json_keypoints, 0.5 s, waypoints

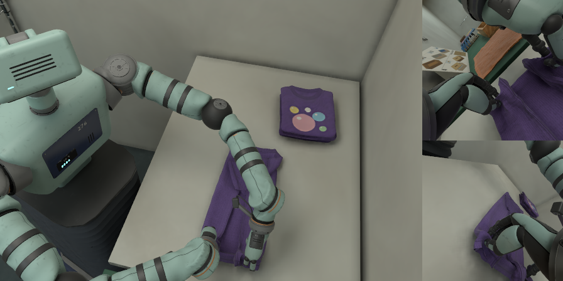R 518 22 42, 0 0 -100, -28 96 0, 1, tips 15 35 102, 19 49 104, 4 49 104. L 636 56 41, 0 0 -100, -35 94 0, 1, tips 13 -33 103, 19 -47 105, 3 -47 105. Base. Camera 736 -298 1018, -33 52 -79, 84 54 0
{"right": {"points": [518.1, 21.7, 161.8, 521.0, 11.5, 41.8, 515.0, 31.9, 41.8], "thumb": [14.5, 35.2, 101.9], "index": [19.2, 49.4, 104.5], "middle": [3.8, 48.5, 104.2]}, "left": {"points": [635.8, 56.3, 161.3, 632.4, 65.8, 41.3, 639.6, 46.5, 41.3], "thumb": [12.6, -33.5, 103.2], "index": [18.8, -46.7, 104.7], "middle": [3.4, -46.6, 104.5]}, "base": [0.0, 0.0, 0.000]}

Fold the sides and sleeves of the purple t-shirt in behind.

{"right": {"points": [508.3, 53.7, 214.8, 510.8, 44.2, 94.8, 505.2, 63.4, 94.8], "thumb": [16.4, 55.1, 91.9], "index": [16.9, 33.5, 97.3], "middle": [4.0, 41.4, 100.9]}, "left": {"points": [626.7, 88.2, 215.6, 622.9, 98.4, 95.7, 629.7, 79.6, 95.6], "thumb": [16.0, -57.7, 91.0], "index": [16.1, -30.0, 96.8], "middle": [4.1, -39.7, 100.8]}, "base": [0.0, 0.0, -0.001]}
